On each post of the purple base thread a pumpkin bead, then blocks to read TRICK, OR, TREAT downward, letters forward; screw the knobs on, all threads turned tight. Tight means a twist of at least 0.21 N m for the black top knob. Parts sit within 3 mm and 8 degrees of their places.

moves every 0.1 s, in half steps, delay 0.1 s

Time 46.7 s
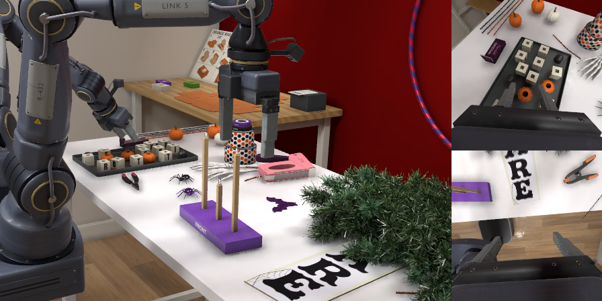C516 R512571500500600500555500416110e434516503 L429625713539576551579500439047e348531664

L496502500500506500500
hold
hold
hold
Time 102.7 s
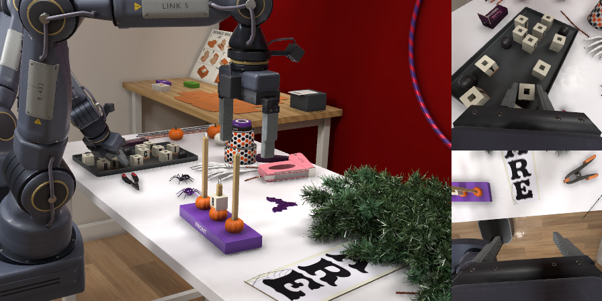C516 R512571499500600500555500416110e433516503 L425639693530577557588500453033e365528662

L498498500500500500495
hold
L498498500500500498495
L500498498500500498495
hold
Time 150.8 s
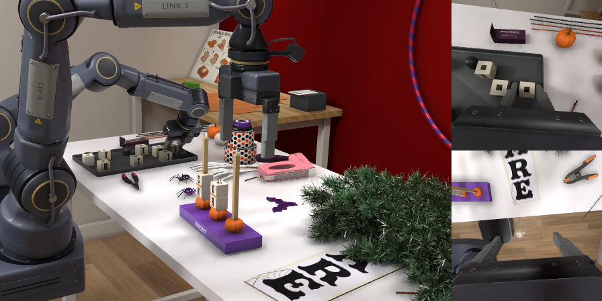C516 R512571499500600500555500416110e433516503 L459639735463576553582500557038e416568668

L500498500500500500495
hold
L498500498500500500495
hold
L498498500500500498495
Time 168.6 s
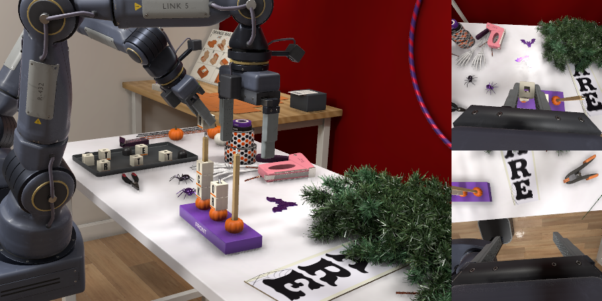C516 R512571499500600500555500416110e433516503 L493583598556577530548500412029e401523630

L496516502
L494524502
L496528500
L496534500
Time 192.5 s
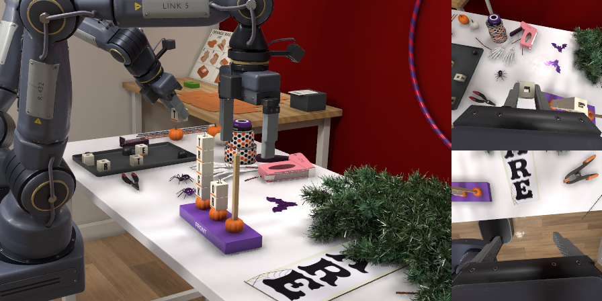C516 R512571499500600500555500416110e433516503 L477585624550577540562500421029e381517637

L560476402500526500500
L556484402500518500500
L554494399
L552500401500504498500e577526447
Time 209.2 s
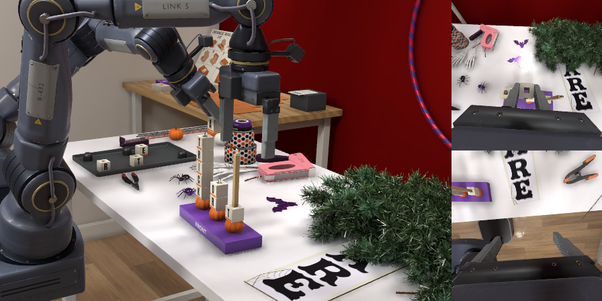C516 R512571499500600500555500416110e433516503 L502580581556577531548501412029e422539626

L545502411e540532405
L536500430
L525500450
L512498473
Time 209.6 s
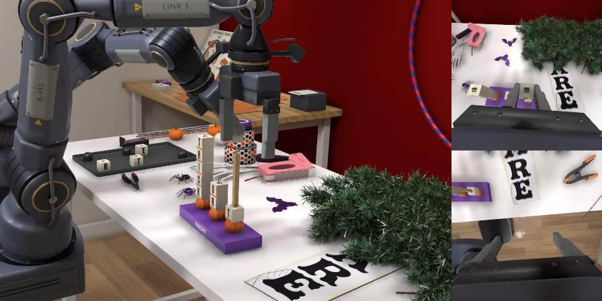C516 R512571499500600500555500416110e433516503 L510581566556577531548501412029e428545609

L503498490
hold
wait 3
L494496500
L494496502
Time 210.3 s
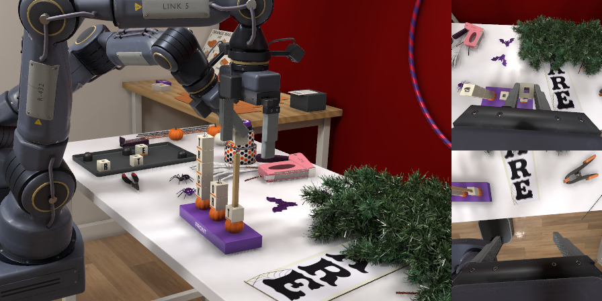C516 R512571499500600500555500416110e433516503 L511581565557576531548500412029e429545607

L494496502
hold
hold
hold
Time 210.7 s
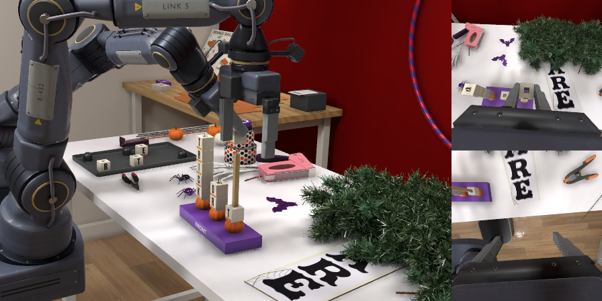C516 R512571499500600500555500416110e433516503 L511580565557576531548500412029e428545608

L496510500
L496520498498500502500
L496528500
L496528500
L496532502
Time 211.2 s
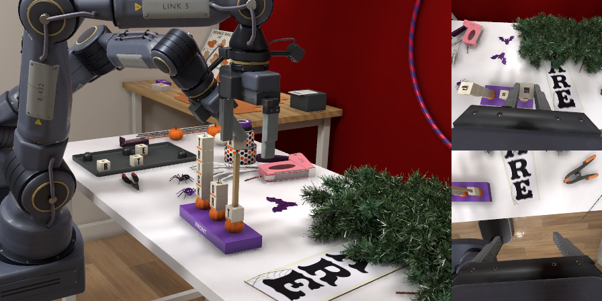C516 R512571499500600500555500416110e433516503 L510584565556577530547500412029e429546608

L496538500
L496558500e515522511
L496572498e519528511
L496582498e519530511
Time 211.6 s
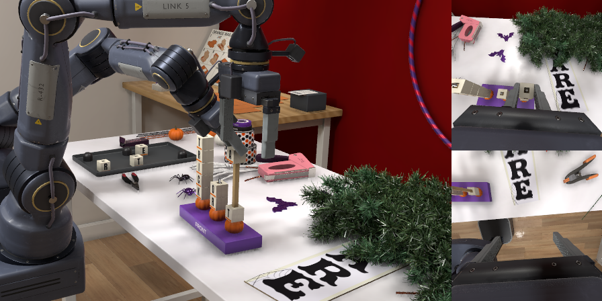C516 R512571499500600500555500416110e433516503 L511592565556577530548500412029e431548610

L496584500e518530507
L496574500e516528505
L496560500
L496540500
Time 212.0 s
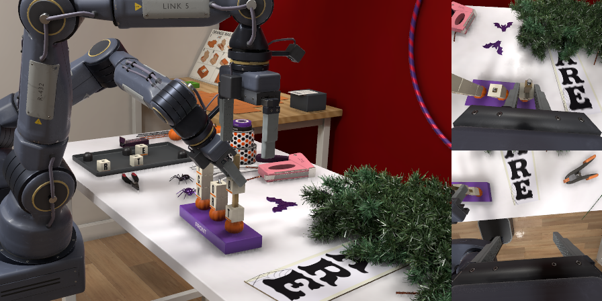C516 R512571499500600500555500416110e433516503 L511611565556577530547500412029e435555612

L496526500
L496510500
hold
hold
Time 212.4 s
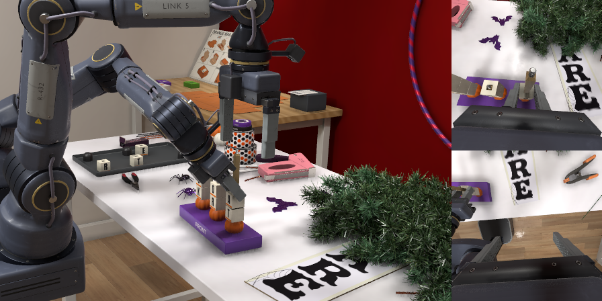C516 R512571499500600500555500416110e433516503 L511616565556577530547500412029e436556612

hold
L496498500500500500510
hold
hold
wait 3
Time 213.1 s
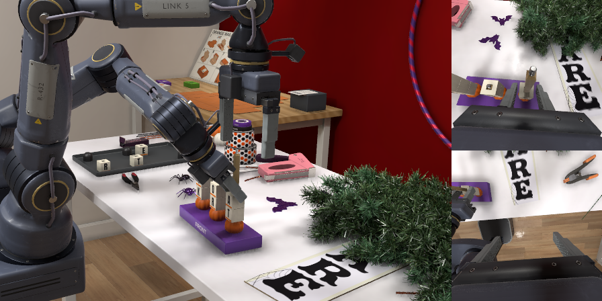C516 R512571499500600500555500416110e433516503 L510616565556577530547500412039e436556612

L488494497
L471492488
L447488481500498500500
L425486481500496500500e486476501
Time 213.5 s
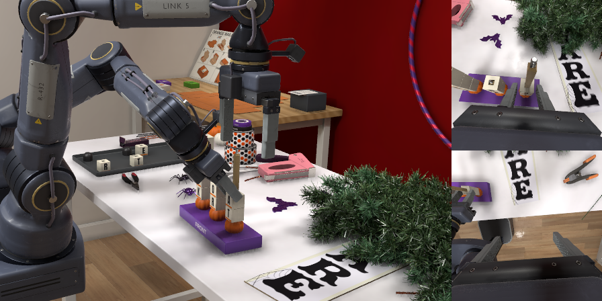C516 R512571499500600500555500416110e433516503 L507615563556577530548500412039e435555612

L416486509500488500500e483472517
L421492555500478500500e478470539
L433496592500470500500e473470558
L438500606500468500500e472474564
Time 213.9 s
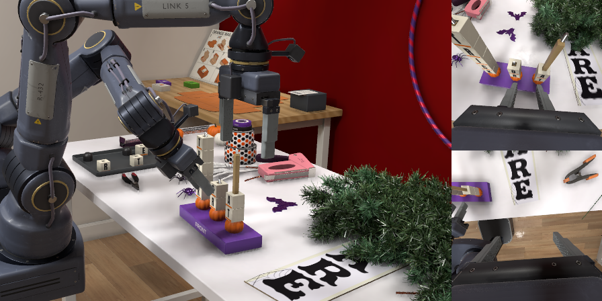C516 R512571499500600500555500416110e433516503 L490613571552577537559500419039e430547619

L438498608500468500500e470474564
L438498606500468502500e466474562
L438498608500468502500e464476560
L439500612500466500500e458478563
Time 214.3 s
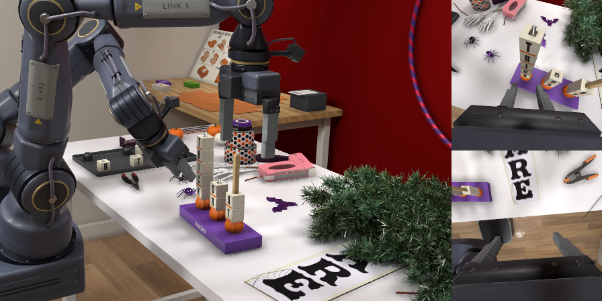C516 R512571499500600500555500416110e433516503 L479613590544577546573500432039e425543629

L445502610500466500500e457482559
L449504609502468502500e455484557
L453504613502468502500e453486557
L457506613500468500500e451490555
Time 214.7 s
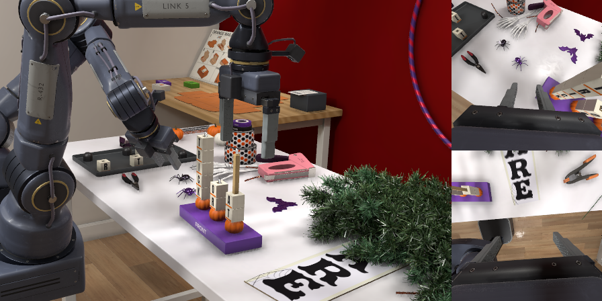C516 R512571499500600500555500416110e433516503 L469614612532577555586500450039e416539641

L461508613500468500500e453494553
L463510614500468500500e453496549
L467510616500468500500e453496545
L467510614500468500500e454498541
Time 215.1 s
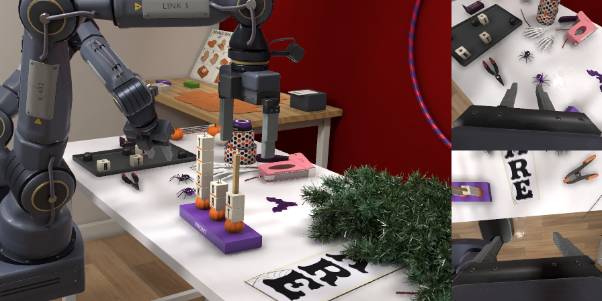C516 R512571499500600500555500416110e433516503 L461615635519577561595500470039e406537652

L467510612502468500500e458502537
L467510610502468500500e460504534
L467510612500468500500
L467510612500470500500
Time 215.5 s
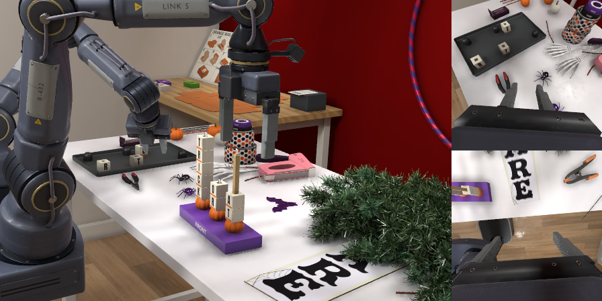C516 R512571499500600500555500416110e433516503 L455618658505577564600500493039e396537660

L467510612500470500500
L467510612502468500500e474512528
L469510610502468500500e478518529
L467512610500470500500e482520527
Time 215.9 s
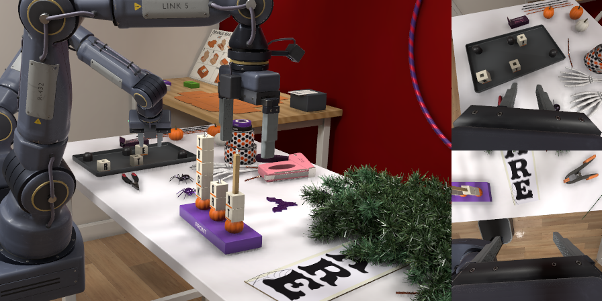C516 R512571499500600500555500416110e433516503 L449620681490577563599500515039e389538666

L467510610500470500500e483520525
L467510608502470500500e489522525
L469510608502468500500e495526524
L469510608500470500500e500530526
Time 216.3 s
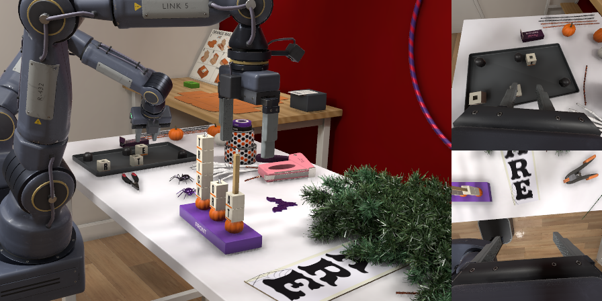C516 R512571499500600500555500416110e433516503 L442623704477577560593500536039e386542671

L470510602500472500500e501532524
L472508592502474500500e505532522
L478506571502480500500e507528518
L485504549502486500500
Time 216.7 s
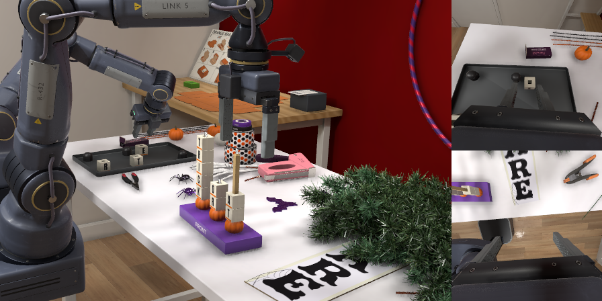C516 R512571500500600500555500416110e433516503 L436625725464577553583501555039e386550677

L492502527502492498500
L497498510
hold
L498498498500500500500
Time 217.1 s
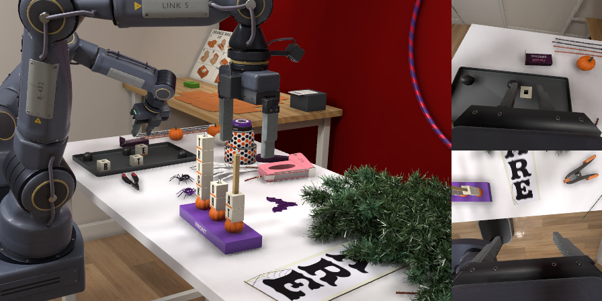C516 R512571499500600500555500416110e433515503 L435625729463577552581500558039e387551678

hold
L500508498
L502522500
L502536500
L500540500
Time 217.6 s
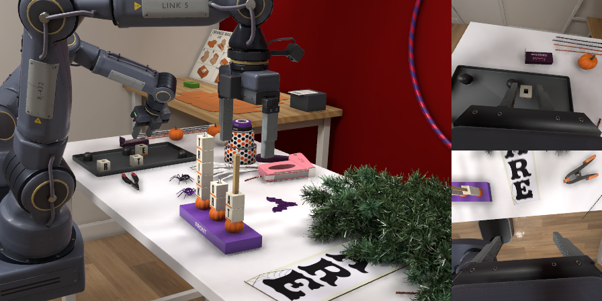C516 R512571499500600500555500416110e433515503 L436629729463577552581500558039e388553679

L498538500
L498534500
L498530500
L498524498
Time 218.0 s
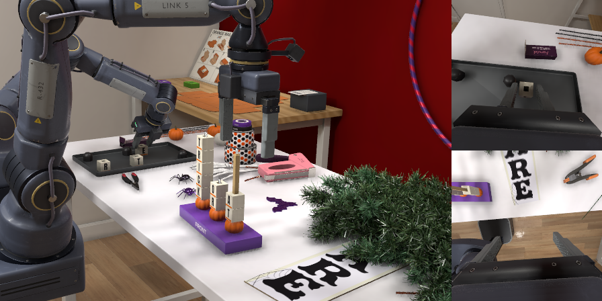C516 R512571499500600500555500416110e433515503 L436637729462577552581500558039e390557680

L498516498
hold
hold
L500498500
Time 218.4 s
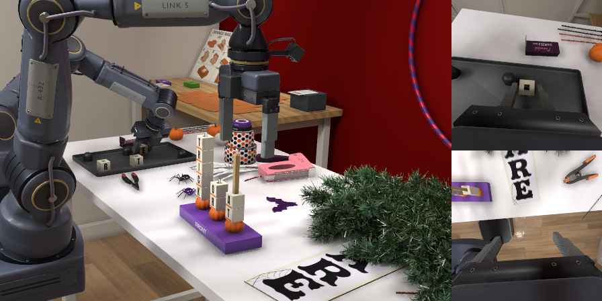C516 R512571499500600500555500416110e433515503 L436639729463577552581500558039e390558680

hold
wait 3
L500500498
hold
hold
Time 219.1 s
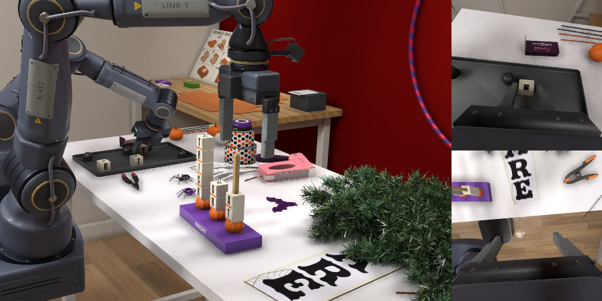C516 R512571499500600500555500416110e433515503 L436639729463577552581500558039e391558680

hold
L498498500500498500495
hold
L498498498500500500495
hold
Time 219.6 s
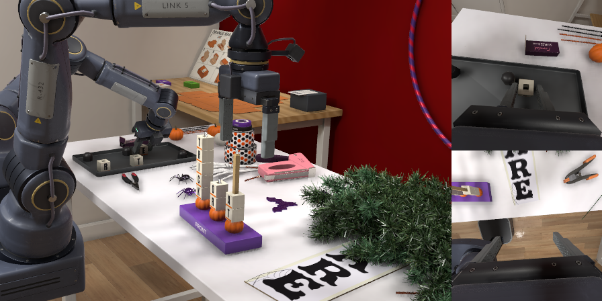C516 R512571500500600500555500416110e433515503 L436639729462577552581500559039e391558680

hold
L500498500500500500495
hold
L498500500500500500495
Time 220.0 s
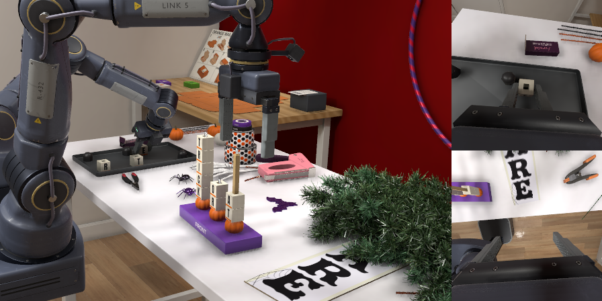C516 R512571499500600500555500416110e433515503 L436639729462577552581500559034e391558680

hold
L498500498500500500495
Le498508504
L498500498500500500495
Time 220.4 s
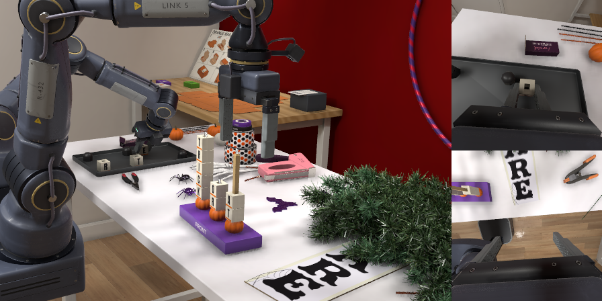C516 R512571499500600500555500416110e433516503 L436639729462576552581500559029e391558680

L498488500500500500504
L498468500
L500442496500502500500
L501418490500504500500
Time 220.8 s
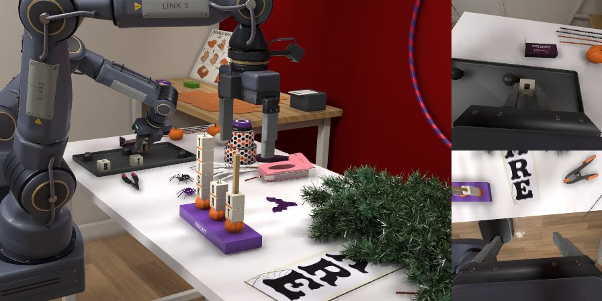C516 R512571500500600500555500416110e433516503 L436633729462576552581500558029e389556679

L512416469500512500500
L524428440500526500500e478450475
L533448418500536500500e478454475
L535458412500538500500e482458473
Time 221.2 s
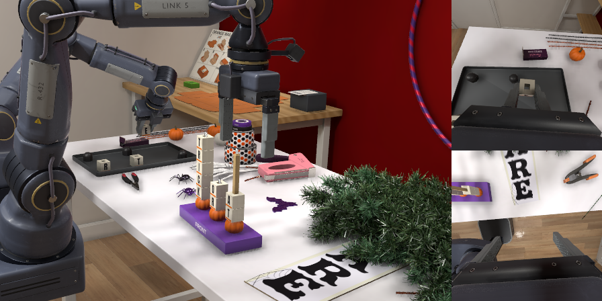C516 R512571499500600500555500416110e433516503 L440619718471576558590500544029e385545674

L538462407500538500500e488462471
L538464407500540500500e490466473
L538464405498540500500e492468474
L536466408498538500500e495472476
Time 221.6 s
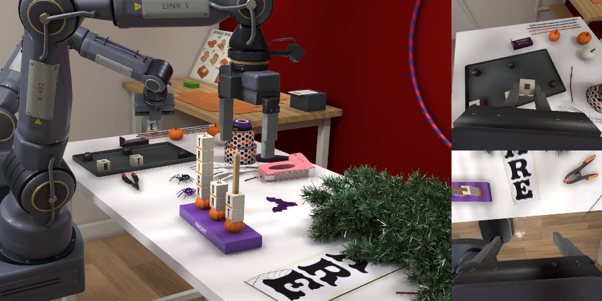C516 R512571499500600500555500416110e433516503 L449612700488576564598500518029e383538668

L538466405498540500500e497476476
L536466408500540500500e497478476
L538464403500542500500e499480476
L538464401500542500500e503482478
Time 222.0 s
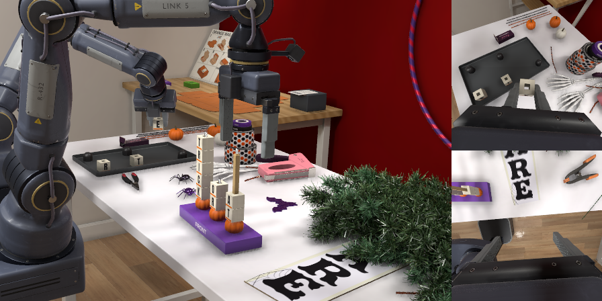C516 R512571499500600500555500416110e433516503 L457605680507576564599500489029e382533663

L538464403500540500500e505486482
L536464406500538500500e507488482
L536466404498540500500e511490483
L538464401498542500500e513492483
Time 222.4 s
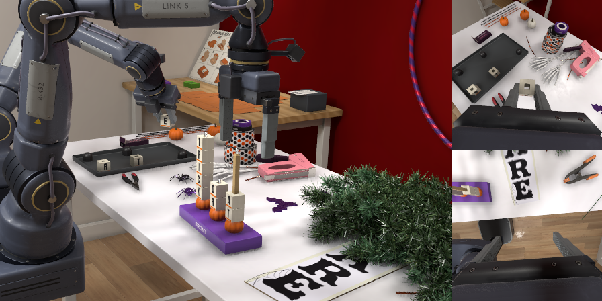C516 R512571499500600500555500416110e433516503 L465598660524577559592501461029e384530659

L538464403500540498500e515494485
L538464401500540498500e519498485
L536464402500540500500e523498485
L534466404500540500500e525500484
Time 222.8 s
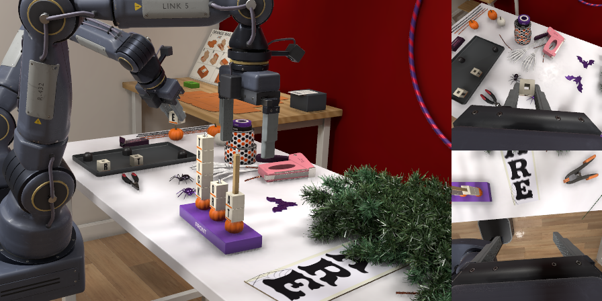C516 R512571499500600500555500416110e433516503 L472591642539576551579500439029e386529657

L534466402500540500500e529502484
L538464398498540500500e535504482
L540468397498536500500e545506477
L542474393500530498500e556510469
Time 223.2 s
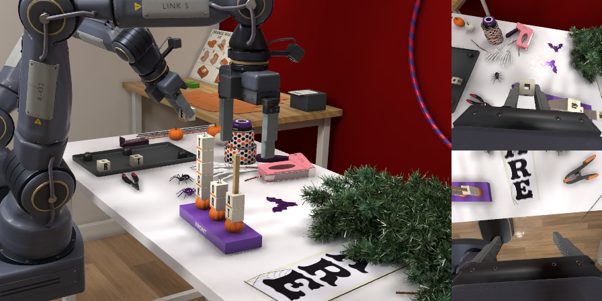C516 R512571499500600500555500416110e433516503 L480584622551577538560500420029e392529653

L546482393500522498500e569516456
L550490393500514498500e579520441
L552498395e580522429
L554502395e579524415
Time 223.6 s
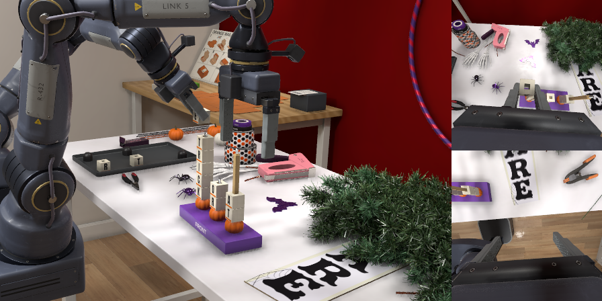C516 R512571499500600500555500416110e433516503 L490581600556577531548500412029e406532644

L554504395e572528407
L554502395e566532402
L550502401e556534402
L547502409
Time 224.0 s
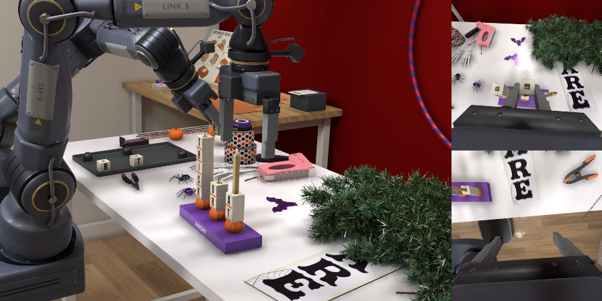C516 R512571499500600500555500416110e433516503 L502582578556577531548500412029e421538626

L536502432
L525500450
L514498473
L505498490
